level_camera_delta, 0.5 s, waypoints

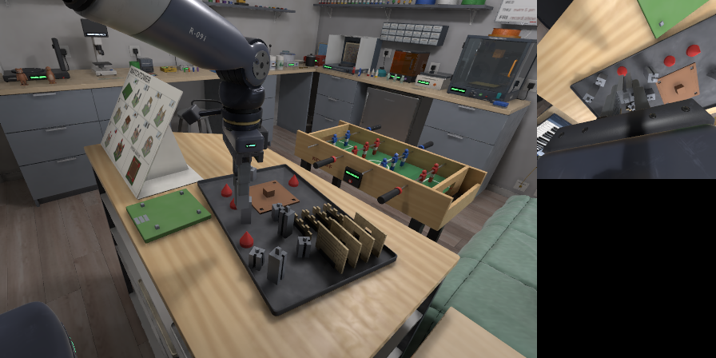R -37 282 466, 0 100 1, -34 -1 94, 23. Base. Camera 429, 3 50 87, 100 -6 0

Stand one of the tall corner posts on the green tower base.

R405537567501468501491 B500500500
